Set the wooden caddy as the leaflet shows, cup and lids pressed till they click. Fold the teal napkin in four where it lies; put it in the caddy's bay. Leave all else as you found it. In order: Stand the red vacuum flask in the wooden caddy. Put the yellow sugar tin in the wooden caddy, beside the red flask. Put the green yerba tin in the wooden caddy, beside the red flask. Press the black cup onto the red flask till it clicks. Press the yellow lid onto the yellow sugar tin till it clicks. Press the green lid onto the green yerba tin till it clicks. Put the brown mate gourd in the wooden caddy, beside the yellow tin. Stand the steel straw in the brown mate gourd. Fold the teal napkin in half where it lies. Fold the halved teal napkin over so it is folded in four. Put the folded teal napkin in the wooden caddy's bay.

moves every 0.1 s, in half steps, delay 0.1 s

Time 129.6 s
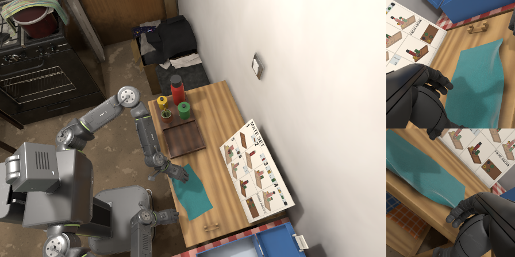C563 R461811287501600500596499529041t513513604i517565605m504566605r490566602l477567592e446734212 L472800328500600501406499535062t512498604i517423605m503423605r489423602l477424591e424718396

L544500475498548498500t500502500i500498500m500497500r500498500l500497499e516510479
L542510475498546498500t500503500i500497500m500496500r500496500l500497498e520516473
L540518473498546498500r500498500e522530474
Re504494504 L536528475500546498500e522542476
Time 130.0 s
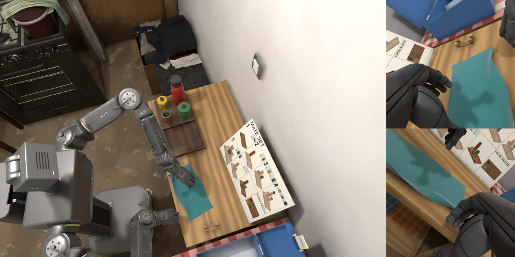C563 R461811287501600500596499529041t513513604i517565605m504566605r490566602l477567592e446734212 L480800325500600500419500558071t512503604i517419605m503419605r489418602l477418589e426718393

L530534476500546498500e519562483
L522540480498544498500
L513542483498542500500
L507536486498534500500
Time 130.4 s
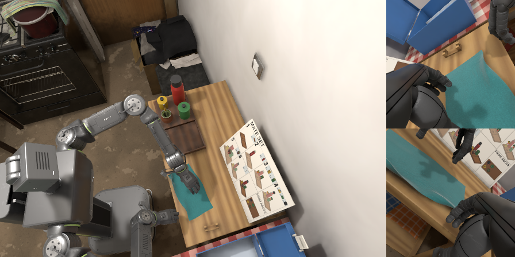C563 R461811287501600500596499529041t513513604i517565605m504566605r490566602l477567592e446733212 L485805321500600500436500577074t512504604i517418605m503417605r489417602l477420590e429726390

L503528490500526498500
L500516494500516498500
hold
hold
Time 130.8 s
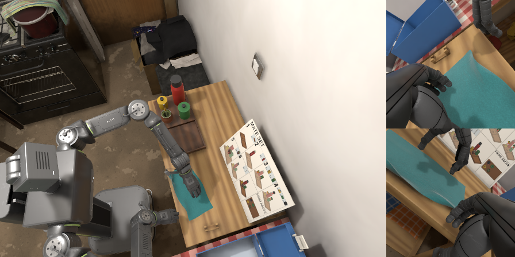C563 R461811287501600500596499529041t513513604i517565605m504566605r490566602l477567592e446733212 L487810319500600500449500586074t512504604i517418605m503417605r489417602l477420590e430735389

hold
hold
L490514499
L484530499500498500500
L482540499
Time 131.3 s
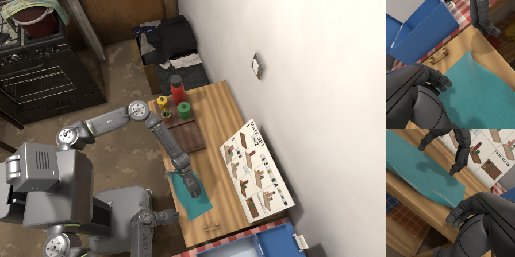C563 R461811287501600500596499529041t513513604i517565605m504566605r490566602l477567592e446733212 L487811319500600500450500587074t512504604i517418605m503417605r489417602l477420590e430736389

L484538499
L488534499
L492530499e503514492
L494528500
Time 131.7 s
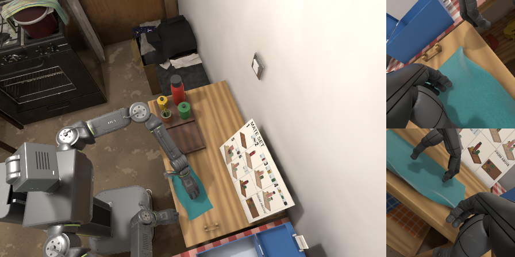C563 R461811287501600500596499529041t513513604i517565605m504566605r490566602l477567592e446733212 L484817318500600500450500586074t512504604i517418605m503417605r489417602l477420590e430739389

L498526500t500497500i500502500m500503500r500502500l500504502
L498520500t500495500i500505500m500505500r500504500l500506502
Lt500495500m500506500r500504500
Lt500494501i500505500m500506501r500504500l500505501
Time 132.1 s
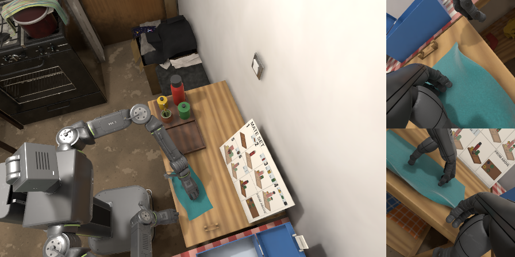C563 R461811287501600500596499529041t513513604i517565605m504566605r490566602l477567592e446733212 L484821318500600499450501586072t512503604i517420605m504418605r489419602l477424591e431741388

Lt501492501i500505500m500506501r500504500l500505500
Li500505500m500506501r500504500
Lt501493500i500506500r500504500l500504500
Li500506500r500505500l500504500
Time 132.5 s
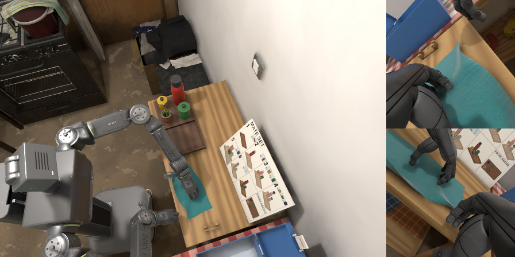C563 R461811287501600500596499529041t513513604i517565605m504566605r490566602l477567592e446733212 L484821318501600499450501586067t512502604i517424605m503421605r489425602l477431592e431741388

Lt500493500i500506500m500506500r500505500l500504500
Lt500492500i500506500r500505500l500504500
L496512502i500506501m500505501r500505500l500504500
Lt500493501i500506501m500505501r500505500l500504500
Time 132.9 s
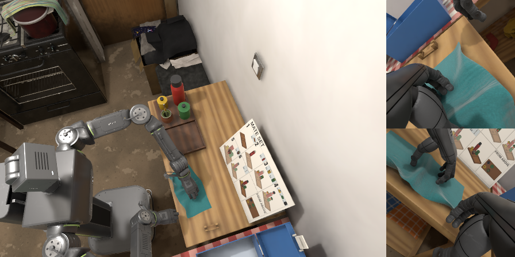C563 R461811287501600500596499529041t513513604i517565605m504566605r490566602l477567592e446733212 L484821318500600500450501586059t512498604i517427605m503425604r489431602l477436592e431741387

L496510502t501493501m500505501r500505500l500504500
Lt501493501m500505501r500505500l500504500
Lt501494500m500505500r500505500l500505500
Lm500505500r500505500l500505500
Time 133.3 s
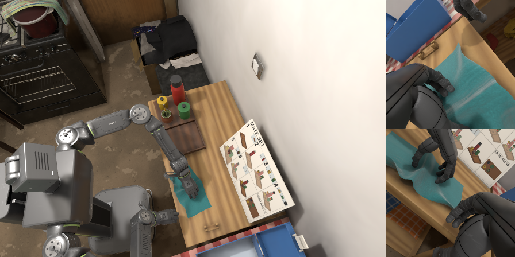C563 R461811287501600500596499529041t513513604i517565605m504566605r490566602l477567592e446733212 L484820318501600499450501586053t512495605i517430606m503428605r489437602l477441592e431741388

Li500504500m500505500r500506500l500505500
Lt501494500m500505500r500506500l500505500
Lt500494500m500505500r500506500l500505500
L496510504t500494500m500505500r500506500l500505500
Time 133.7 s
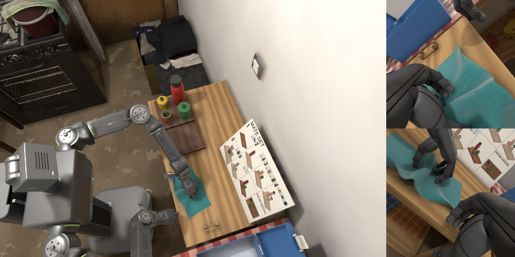C563 R461811287501600500596499529041t513513604i517565605m504566605r490566602l477567592e446733212 L484820318501600499450501586048t512493604i517431606m503433605r489445602l477448592e431741388

Lt500493500m500505500r500506500l500505500
Li501505499m500505500r500506500l500506500
L498508502t501493500m500505500r500506500l500506500
Lt501493500i500505500m500505500r500506500l500506500
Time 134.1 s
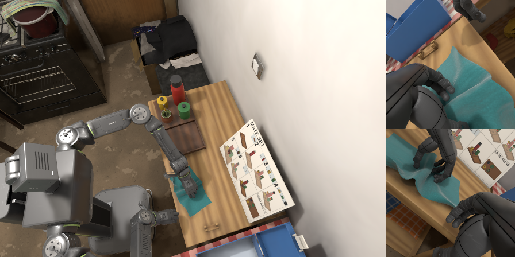C563 R461811287501600500596499529041t513513604i517565605m504566605r490566602l477567592e446733212 L484821318500600499449501586041t512490604i518434605m504438605r489452603l477455592e431741388

Li500505500m500505500r500506500l500505500
Lt500493500m500504500r500506499
Lt500493500i500505500m500504500r500505499
Lt500492500m500504500
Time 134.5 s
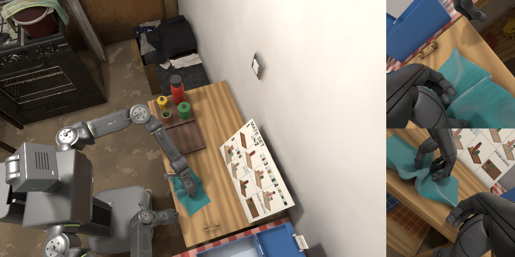C563 R461811287501600500596499529041t513513604i517565605m504566605r490566602l477567592e446733212 L484820318500600500449500586034t512487605i518439605m504443605r489460602l476460592e431741388

L496506502t500494500i500504500m500504500
Lt500497500i500504500m500505500
Li500505500m500504500
Li500505500m500505500
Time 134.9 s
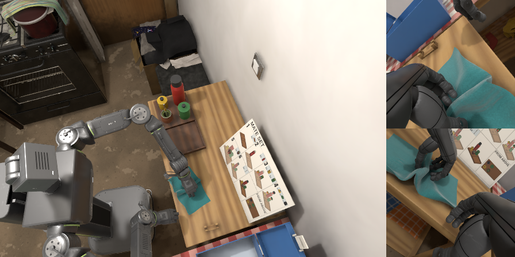C563 R461811287501600500596499529041t513513604i517565605m504566605r490566602l477567592e446733212 L484820318500600500449500586028t512485605i518442605m504448605r489462602l476461592e431741388

Li500505500m500505500
Li500505500m500505500
Li500506500m500505500
Li500506500m500505500
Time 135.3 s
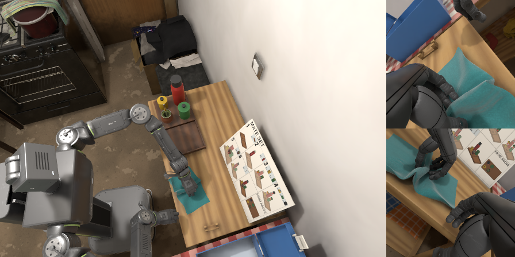C563 R461811287501600500596499529041t513513604i517565605m504566605r490566602l477567592e446733212 L484820318500600500449500586023t512486605i518446606m504454605r489462602l476461592e431741388

Li500503500m500505500
Li500501499m500505500
Lt501491500i500504499m500500499r500499500l500498500
Lt501482497i500509497m500502498
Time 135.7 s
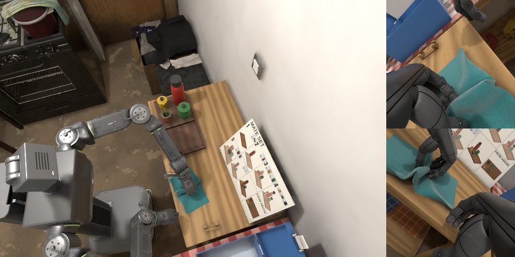C563 R461811287501600500596499529041t513513604i517565605m504566605r490566602l477567592e446733212 L484820318500600499449501586018t512485605i518449606m504459606r489462602l476460592e431741388

Lt502475493i499512496m500504497
Lt503473491i499512496m500506497
Lt502481493l500501500
Lm501505498r500501500
